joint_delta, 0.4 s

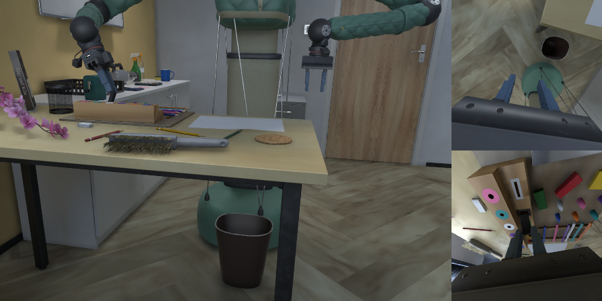R joints 24 57 -43 97 80 -61 108, 701 -383 841, 13 45 -88, -99 -2 -16, 19. L joints 8 64 -53 134 41 -82 63, 383 291 842, 0 0 -100, 0 -100 0, 46. Torso joints 858. Base. Camera 1739 189 958, -95 -17 -27, -18 98 2

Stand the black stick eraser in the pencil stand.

R501498499496499501497482 B500500500
